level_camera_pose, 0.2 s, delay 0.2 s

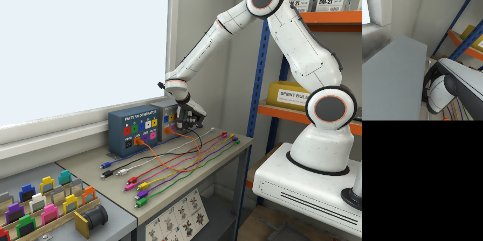R 42 385 1079, -13 98 15, 75 0 66, 0, tips 21 56 153, 26 77 156, 9 63 93, -14 60 83, -31 58 75. Base. Camera 427, 2 30 95, 100 -6 0
R510596520487598515575500566000t500500500i500500500m500500500r500500500l500500500 B500500500

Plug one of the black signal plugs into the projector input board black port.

R511593519487598515575500566018t505482503i498514501m500500510r500500508l500499506
